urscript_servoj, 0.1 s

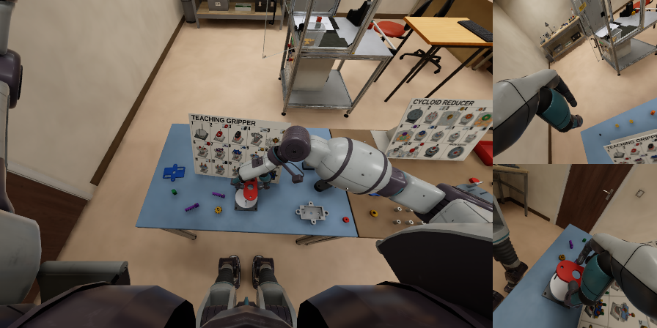R joints 40 47 -59 131 73 -65 -21, 335 -16 153, -14 4 -99, 0 100 4, 29, tips 25 25 135, 24 92 136, 9 56 79. L joints 91 40 -45 107 62 -111 49, 663 182 650, 0 0 -100, -100 0 0, 12, tips 22 -35 154, 23 -81 155, 9 -54 93. Torso joints 565. Base. Head 0 60. Camera 99 1 748, 50 0 -87, 0 -100 0
servoj([0.6905, 0.8262, -1.0378, 2.2803, 1.2704, -1.1408, -0.3626]) # right
rq_move(194) # right
set_thumb([0.025, 0.025, 0.135]) # right
set_index([0.024, 0.092, 0.136]) # right
set_middle([0.009, 0.056, 0.079]) # right
servoj([1.5955, 0.6903, -0.7809, 1.8608, 1.0772, -1.9340, 0.8506]) # left
rq_move(229) # left
set_thumb([0.022, -0.035, 0.154]) # left
set_index([0.023, -0.081, 0.155]) # left
set_middle([0.009, -0.054, 0.093]) # left
set_torso([0.565])
set_base([0.000, 0.000, 0.0000])
set_head([-0.0006, 1.0511])

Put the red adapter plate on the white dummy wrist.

servoj([0.6521, 0.8071, -1.0553, 2.2602, 1.2051, -1.1023, -0.3419]) # right
rq_move(227) # right
set_thumb([0.025, 0.030, 0.133]) # right
set_index([0.025, 0.087, 0.135]) # right
servoj([1.5961, 0.6897, -0.7807, 1.8614, 1.0772, -1.9342, 0.8516]) # left
set_base([0.000, 0.000, 0.0001])
